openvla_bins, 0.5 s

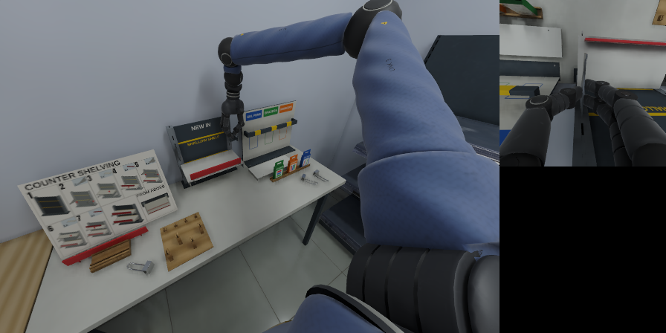R -90 -172 860, -8 77 64, -86 27 -44, 0, tips 0 -10 176, 15 9 178, -15 9 178. Base. Camera 656, 0 -79 -61

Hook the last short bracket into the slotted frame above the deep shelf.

128 135 133 128 128 128 0 128 128 128 128 128 128 128 128 128 128 128 128
